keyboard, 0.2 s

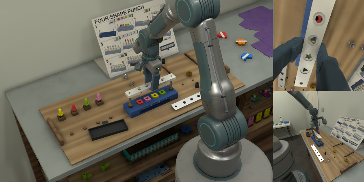R 16 1051 1301, -4 100 7, -50 -8 86, 33. Base. Camera 1174, -2 65 76, 100 4 0

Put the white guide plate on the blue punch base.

> d1 f1 w1 x10
